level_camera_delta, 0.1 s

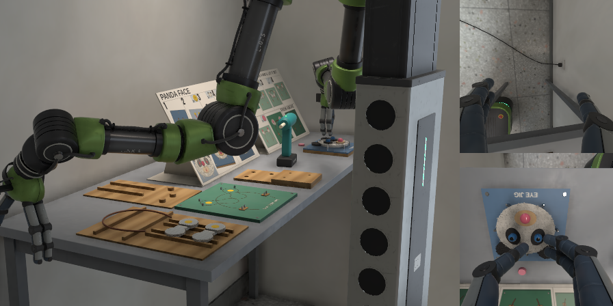R 354 419 2175, 1 100 0, -37 0 -93, 23, tips 0 -21 145, 12 19 147, -12 19 146. L -405 428 1103, -17 99 -3, -81 -12 57, 126, tips 0 75 145, 12 -74 147, -12 -74 147. Base. Camera 495, 0 23 97, 100 0 0

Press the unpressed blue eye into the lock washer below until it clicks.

R499489501496499486540t500477500i500524500m500524500 L500500500 B500500500
